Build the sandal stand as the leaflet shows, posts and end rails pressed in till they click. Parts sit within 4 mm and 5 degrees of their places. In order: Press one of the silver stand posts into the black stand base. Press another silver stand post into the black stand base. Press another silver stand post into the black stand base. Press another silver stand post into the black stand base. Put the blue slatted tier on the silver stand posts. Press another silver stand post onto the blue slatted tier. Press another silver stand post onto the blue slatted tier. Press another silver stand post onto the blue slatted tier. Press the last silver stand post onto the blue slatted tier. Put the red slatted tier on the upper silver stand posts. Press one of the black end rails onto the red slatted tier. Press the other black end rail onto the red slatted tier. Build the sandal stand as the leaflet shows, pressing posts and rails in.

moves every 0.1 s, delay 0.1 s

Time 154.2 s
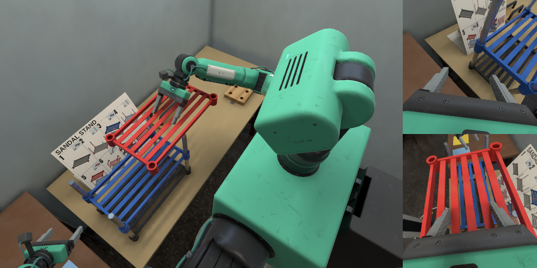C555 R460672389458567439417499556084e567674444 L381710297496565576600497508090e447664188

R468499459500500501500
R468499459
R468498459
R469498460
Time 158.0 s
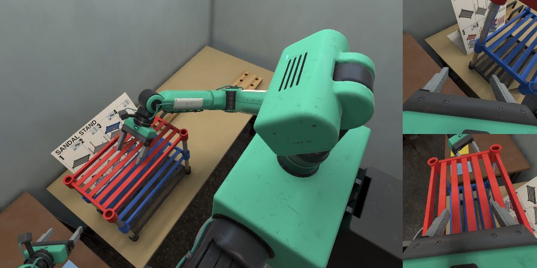C555 R432680354458566438418500557090e532681425 L381710297496565576600497508090e447664188

R512483531503500502500
R516492543503500503500
R517498551504501504500
R517500552505501504500
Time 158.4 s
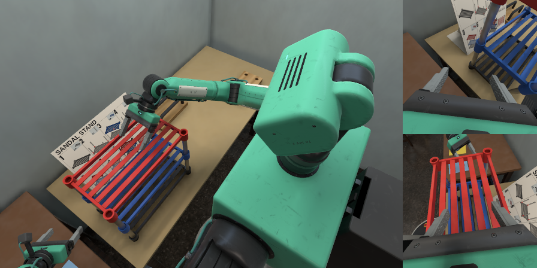C555 R436673367456567441418496557090e538677433 L381710297496565576600497508090e447664188

R517499551506500505461
R517500552506500505500e532495514
R516500552507501505500
R516500552507501506500
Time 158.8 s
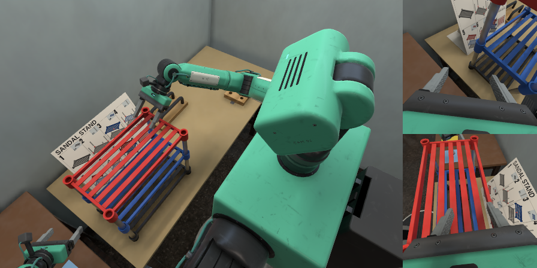C555 R443673390450569447419485557060e552674441 L381710297496565576600497508090e447664188

R517500552507500506500
R517500552507500506500
R516500552508501506500
R516501552508501506500
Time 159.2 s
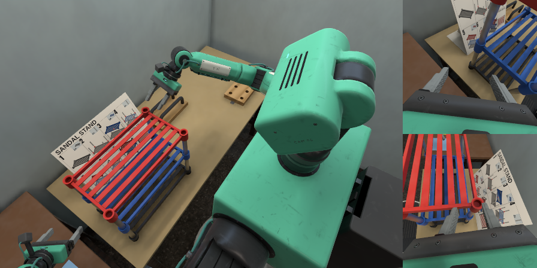C555 R450673413444569455421472555051e567670446 L381710297496565576600497508090e447664188

R516506550507501506500
R515514549507501506500
R513526543507501506500
R511536534506501505500
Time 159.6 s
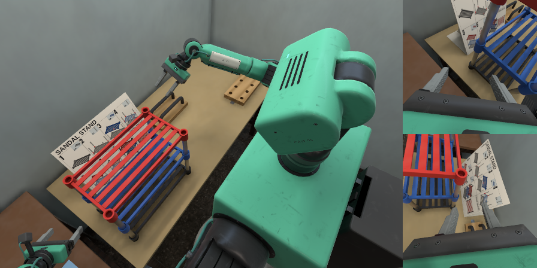C555 R456676435437568463425459552051e579668448 L381710297496565576600497508090e447664188

R509543527505501504500
R508546524505500504500
R507548522505500504500
R507548521505501503500
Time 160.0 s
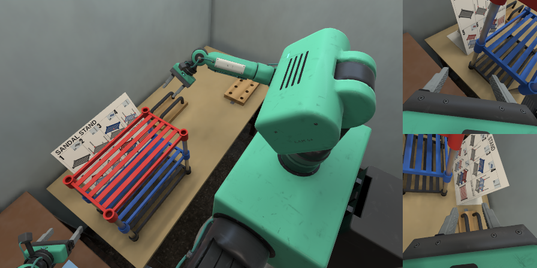C555 R460695449432566469429450549051e587672445 L381710297496565576600497508090e447664188

R507548521505501503500
R507548521505501504500e501520487
R507547521504501504500
R507546521504501503500
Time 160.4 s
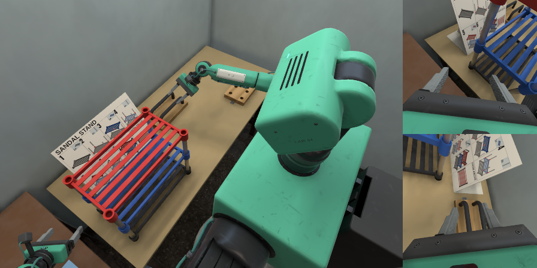C555 R463716458428565474432443546051e590679441 L381710297496565576600497508090e447664188

R506540518504500503500
R504529513503500502500
R503517508502501501500
R502506503
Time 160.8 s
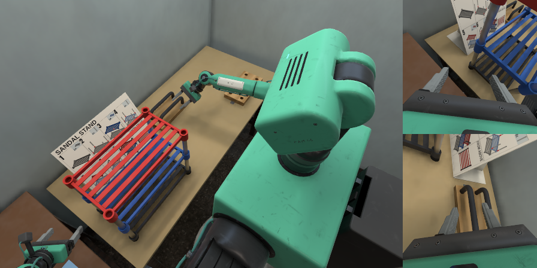C555 R465733466425563477435438543051e588686436 L381710297496565576600497508090e447664188

hold
hold
hold
R493506503501500500500
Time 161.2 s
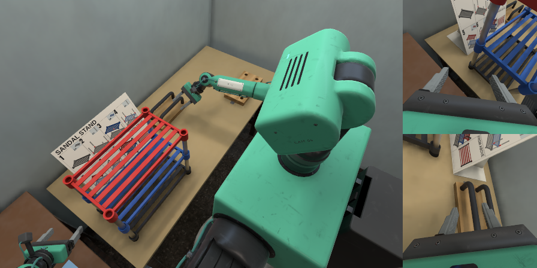C555 R465735467425562478435437543051e588686436 L381710297496565576600497508090e447664188

R485514506
R481519507
R481519508500501501500
R484517507
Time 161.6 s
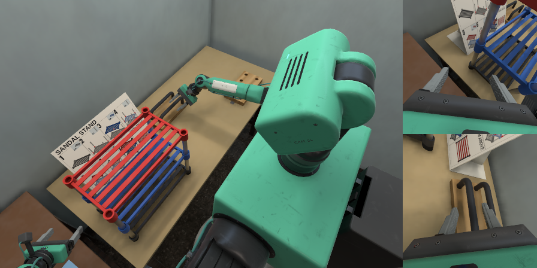C555 R459742470425562479435437542051e580689434 L381710297496565576600497508090e447664188

R489514506
R492512506
R493511505
R496505503
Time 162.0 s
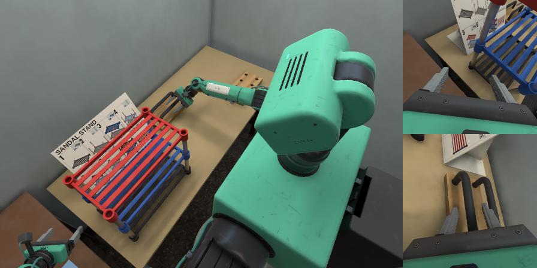C555 R453749472424562479436436543051e570690432 L381710297496565576600497508090e447664188

hold
R501499500501500500500
R502499500501500500460
R501499500500500500460
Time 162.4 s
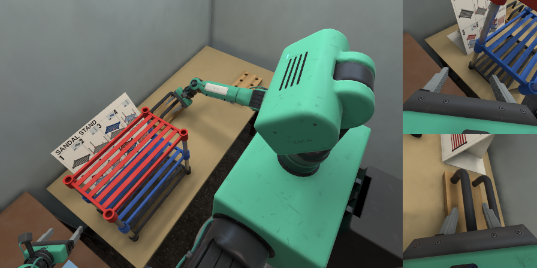C555 R452750473424562480436436542051e567691432 L381710297496565576600497508090e447664188

R501499500500500500460
R501499499500500500473
hold
hold
hold
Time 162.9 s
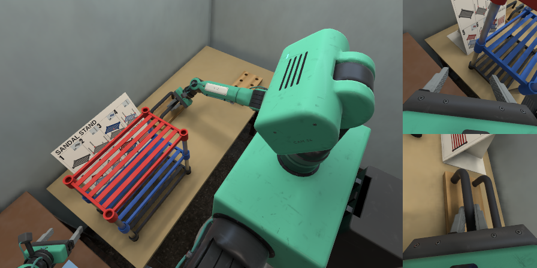C555 R453750473424562479436436543019e567691432 L381710297496565576600497508090e447664188

hold
R501489500
R501478500
R501469499500499500500
R501463497500498500500
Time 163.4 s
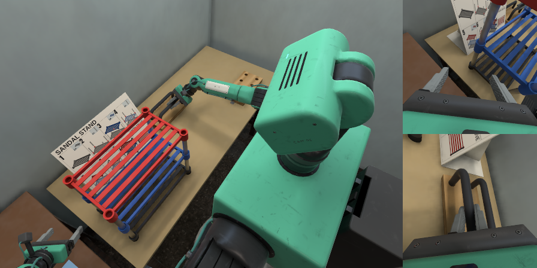C555 R453744473425563480436436542019e569689433 L381710297496565576600497508090e447664188

R500454495500495500500
R500447493500493500500
R500444492500492500500e501484512
R500444492500492500500
